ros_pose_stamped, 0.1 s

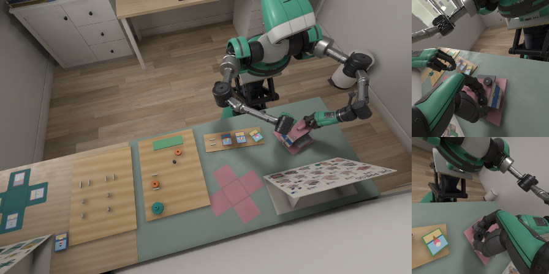R 518 -134 153, 0 0 -100, -66 75 1, 17, tips 15 31 124, 24 63 125, 6 63 125, -11 43 56, -22 42 51. L 540 64 121, 0 1 -100, 49 87 1, 29, tips 16 -25 124, 25 -68 125, 6 -70 125, -10 -40 62, -21 -40 56. Base. Camera 887 -567 1021, -43 8 -90, 25 97 -4
right_pose: {position: {x: 0.5176, y: -0.1340, z: 0.1534}, orientation: {x: 0.354, y: -0.935, z: -0.003, w: 0.001}}
right_gripper: {position: 0.0172}
right_thumb: {thumb_x: 0.0148, thumb_y: 0.0308, thumb_z: 0.1241}
right_index: {index_x: 0.0236, index_y: 0.0625, index_z: 0.1253}
right_middle: {middle_x: 0.0061, middle_y: 0.0634, middle_z: 0.1246}
right_ring: {ring_x: -0.0105, ring_y: 0.0427, ring_z: 0.0560}
right_little: {little_x: -0.0221, little_y: 0.0418, little_z: 0.0512}
left_pose: {position: {x: 0.5400, y: 0.0637, z: 0.1214}, orientation: {x: -0.255, y: -0.967, z: -0.003, w: 0.002}}
left_gripper: {position: 0.0290}
left_thumb: {thumb_x: 0.0157, thumb_y: -0.0246, thumb_z: 0.1240}
left_index: {index_x: 0.0245, index_y: -0.0675, index_z: 0.1246}
left_middle: {middle_x: 0.0062, middle_y: -0.0696, middle_z: 0.1249}
left_ring: {ring_x: -0.0095, ring_y: -0.0399, ring_z: 0.0622}
left_little: {little_x: -0.0214, little_y: -0.0395, little_z: 0.0561}
base: {forward: 0.0000, left: 0.0000, turn_left: 0.000}

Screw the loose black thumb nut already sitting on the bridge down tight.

right_pose: {position: {x: 0.5175, y: -0.1340, z: 0.1535}, orientation: {x: 0.354, y: -0.935, z: -0.003, w: 0.001}}
right_gripper: {position: 0.0018}
right_thumb: {thumb_x: 0.0166, thumb_y: 0.0496, thumb_z: 0.1182}
right_index: {index_x: 0.0222, index_y: 0.0544, index_z: 0.1229}
right_middle: {middle_x: 0.0058, middle_y: 0.0534, middle_z: 0.1211}
right_ring: {ring_x: -0.0108, ring_y: 0.0430, ring_z: 0.0559}
right_little: {little_x: -0.0215, little_y: 0.0413, little_z: 0.0520}
left_pose: {position: {x: 0.5403, y: 0.0637, z: 0.1218}, orientation: {x: -0.226, y: -0.974, z: -0.003, w: 0.003}}
left_gripper: {position: 0.0285}
left_thumb: {thumb_x: 0.0161, thumb_y: -0.0243, thumb_z: 0.1240}
left_index: {index_x: 0.0235, index_y: -0.0685, index_z: 0.1246}
left_middle: {middle_x: 0.0064, middle_y: -0.0684, middle_z: 0.1248}
left_ring: {ring_x: -0.0095, ring_y: -0.0399, ring_z: 0.0642}
left_little: {little_x: -0.0214, little_y: -0.0395, little_z: 0.0581}
base: {forward: 0.0001, left: 0.0000, turn_left: 0.000}
